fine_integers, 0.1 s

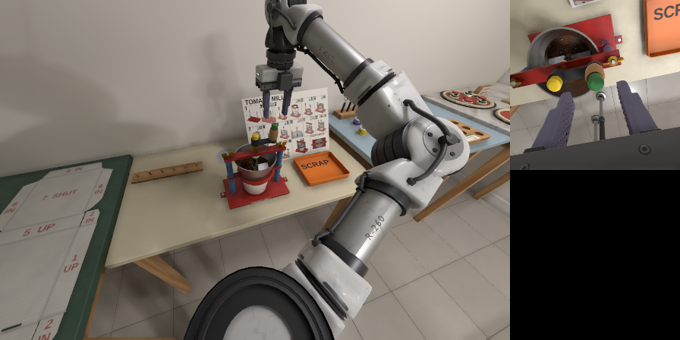R 725 -32 328, 0 0 -100, 35 -94 0, 48. Camera 251 4 566, 70 4 -71, 5 -100 0
72537,-3228,32779,30865,5634,-4,4798

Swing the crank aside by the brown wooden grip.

72537,-3231,31580,30856,5619,17,4498
